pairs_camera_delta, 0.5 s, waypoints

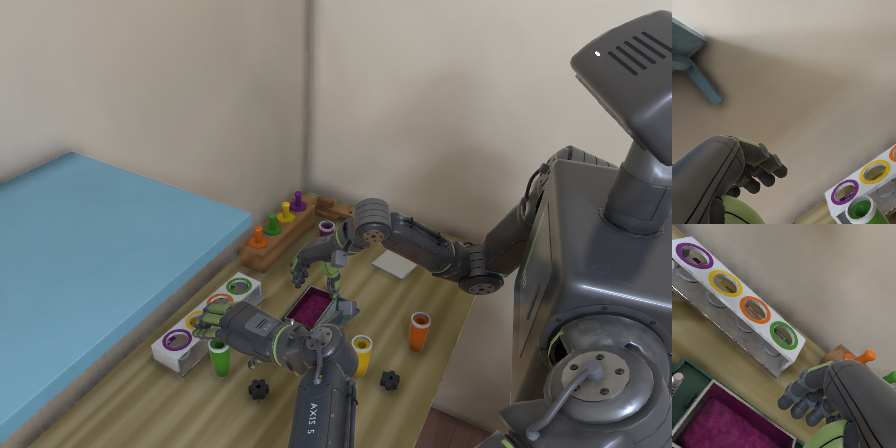R -42 131 1062, -4 82 58, -90 -28 33, 63, tips 15 8 125, 21 86 126, 4 86 126, -13 86 122, -28 89 109. L -168 191 836, -49 51 71, 69 72 -4, 82, tips 15 2 125, 21 -95 126, 4 -96 126, -13 -96 122, -27 -94 107. Base. Camera 817, 5 -82 -58

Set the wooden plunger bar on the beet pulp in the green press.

R: position x=+5 y=-8 z=+6 rotation rx=+0.0 ry=+0.1 rz=-0.1 grip=+1 thumb thumb_x=+0 thumb_y=+0 thumb_z=+0 index index_x=+0 index_y=+1 index_z=+0 middle middle_x=+0 middle_y=+0 middle_z=+0 ring ring_x=+0 ring_y=+0 ring_z=+0 little little_x=+0 little_y=-1 little_z=+0 | L: position x=+0 y=+0 z=+0 grip=+1 thumb thumb_x=+0 thumb_y=+1 thumb_z=+0 index index_x=+0 index_y=+0 index_z=+0 middle middle_x=+0 middle_y=-1 middle_z=+0 ring ring_x=+0 ring_y=-1 ring_z=+0 little little_x=+0 little_y=-2 little_z=-2 | base forward=+0 left=+0 turn_left=+0.0
